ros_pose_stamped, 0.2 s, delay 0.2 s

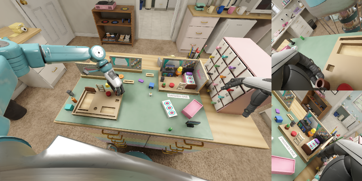R 416 -300 197, 0 0 -100, 94 34 0, 96, tips 15 -12 123, 21 106 124, 4 106 125. L 430 204 54, -2 0 -100, 38 92 -1, 16, tips 15 -31 124, 24 -62 125, 6 -60 125. Base. Head 14 54. Camera 136 18 522, 57 14 -81, 24 -97 0
right_pose: {position: {x: 0.4162, y: -0.3002, z: 0.1969}, orientation: {x: -0.576, y: -0.817, z: 0.000, w: 0.002}}
right_gripper: {position: 0.0960}
right_thumb: {thumb_x: 0.0150, thumb_y: -0.0120, thumb_z: 0.1231}
right_index: {index_x: 0.0212, index_y: 0.1056, index_z: 0.1242}
right_middle: {middle_x: 0.0040, middle_y: 0.1063, middle_z: 0.1253}
left_pose: {position: {x: 0.4305, y: 0.2035, z: 0.0535}, orientation: {x: -0.196, y: -0.981, z: 0.003, w: 0.010}}
left_gripper: {position: 0.0156}
left_thumb: {thumb_x: 0.0150, thumb_y: -0.0305, thumb_z: 0.1238}
left_index: {index_x: 0.0239, index_y: -0.0618, index_z: 0.1251}
left_middle: {middle_x: 0.0057, middle_y: -0.0605, middle_z: 0.1251}
base: {forward: 0.0000, left: 0.0000, turn_left: 0.000}
head: {pan: 0.246, tilt: 0.941}

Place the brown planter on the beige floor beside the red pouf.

right_pose: {position: {x: 0.4165, y: -0.3000, z: 0.1971}, orientation: {x: -0.576, y: -0.817, z: 0.000, w: 0.002}}
left_pose: {position: {x: 0.4304, y: 0.2036, z: 0.0462}, orientation: {x: -0.196, y: -0.981, z: 0.003, w: 0.010}}
left_gripper: {position: 0.0005}
left_thumb: {thumb_x: 0.0161, thumb_y: -0.0420, thumb_z: 0.1207}
left_index: {index_x: 0.0227, index_y: -0.0558, index_z: 0.1232}
left_middle: {middle_x: 0.0055, middle_y: -0.0552, middle_z: 0.1227}
